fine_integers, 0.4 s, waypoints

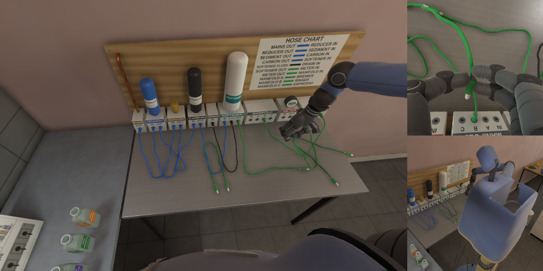R 622 -522 168, 4 16 -99, -6 99 16, 2, tips 0 -19 159, 15 4 161, -15 7 162. Base. Head -9 51. Camera 131 -23 888, 62 -9 -78, -16 -99 -1
62230,-52191,16789,-874,30853,2518,194,0,-1888,15882,1517,388,16094,-1517,725,16151,0,0,0,-1567,8910

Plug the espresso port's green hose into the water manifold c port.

72381,-51984,12173,-948,30180,3967,0,0,147,14545,1517,-1205,14903,-1517,-1263,14898,3,0,4,-1556,8913
